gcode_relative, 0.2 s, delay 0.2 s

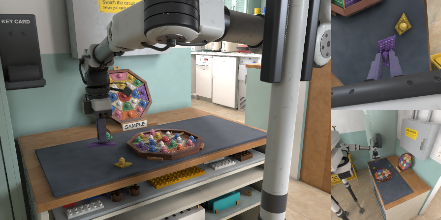R 507 461 89, 1 0 -100, -99 -12 -1, 15. Base. Camera -309 513 365, 93 -29 -24, -30 -95 -3

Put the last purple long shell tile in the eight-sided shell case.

G91 G1 X14.5 Y-51.8 Z2.1 A0.2 B-0.2 C19.3 S0.4
